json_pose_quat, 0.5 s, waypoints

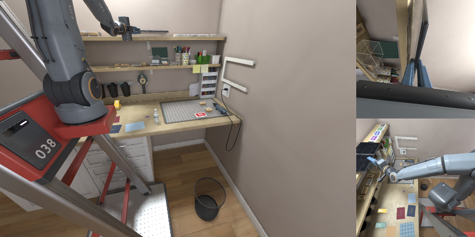R 230 694 1434, 53 84 -1, 1 1 100, 10. Camera 262 -495 1351, 19 84 -51, 97 -22 -1
{"arm": {"position": [0.230, 0.694, 1.434], "rotation": [0.195, 0.198, 0.683, 0.675], "gripper": 0.010}}

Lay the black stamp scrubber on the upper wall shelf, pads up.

{"arm": {"position": [0.229, 0.709, 1.424], "rotation": [0.195, 0.199, 0.679, 0.680], "gripper": 0.000}}
